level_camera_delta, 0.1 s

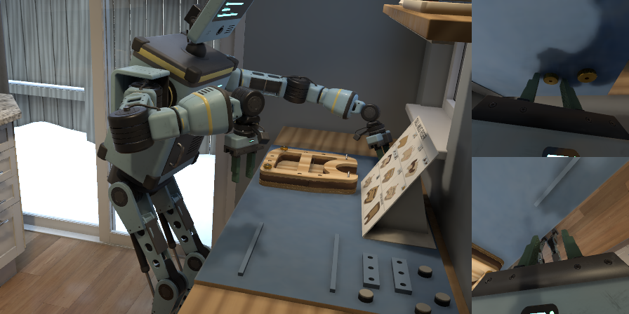R 44 482 1237, 0 100 0, -70 0 -71, 44. L 625 610 1777, 35 87 -34, 69 0 73, 41. Base. Camera 638, 2 33 94, 100 -5 0

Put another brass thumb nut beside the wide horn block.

R500500500 L500501499499500501460
